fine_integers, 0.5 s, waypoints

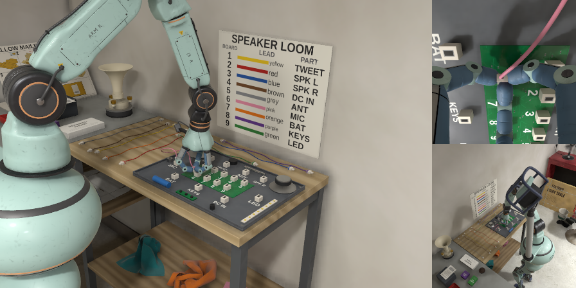R 405 -91 22, 0 11 -99, 87 -50 -6, 7, tips 0 -15 133, 13 4 132, -4 3 129. Base. Camera -413 -900 603, 69 61 -39, 67 -74 2
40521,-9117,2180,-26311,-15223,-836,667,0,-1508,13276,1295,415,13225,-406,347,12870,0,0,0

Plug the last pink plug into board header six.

40526,-9688,2231,-26758,-15517,-440,0,0,-511,12582,-215,-350,12030,-120,76,12540,-6,-17,-2
